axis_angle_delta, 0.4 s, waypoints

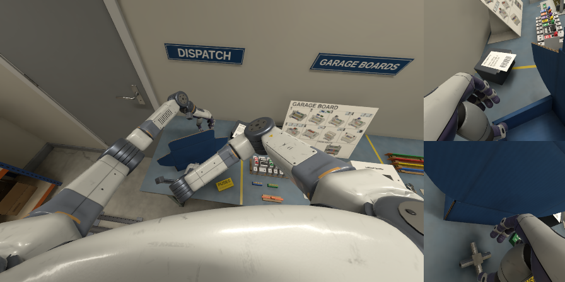R 363 53 71, -1 0 -100, 95 -31 0, 60, tips 15 9 125, 24 84 125, 6 84 125, -10 40 66, -22 39 60. L 595 -43 151, -21 -6 -98, -26 97 0, 34, tips 15 -22 125, 21 -71 126, 4 -71 125, -12 -72 122, -28 -74 109. Base. Head -8 57. Camera 120 -10 760, 54 -7 -84, -13 -99 0

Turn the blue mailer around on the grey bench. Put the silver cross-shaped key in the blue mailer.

right position: -0.1 0.1 -0.9; rotation: 0.21 -0.29 -0.93 0.6; gripper: 6.0; thumb: 0.0 0.0 0.0; index: 0.0 -0.1 0.0; middle: 0.0 0.0 0.0; ring: 0.0 0.0 0.0; little: 0.1 0.0 -0.1
left position: 0.5 -1.2 -2.9; rotation: 0.36 -0.48 -0.80 2.0; gripper: 3.4; thumb: 0.0 -0.1 0.0; index: 0.0 0.0 0.0; middle: 0.0 0.0 0.0; ring: 0.0 0.0 0.0; little: 0.0 -0.2 0.0
base: 0.0 0.0 0.0
head: 0.1 0.0
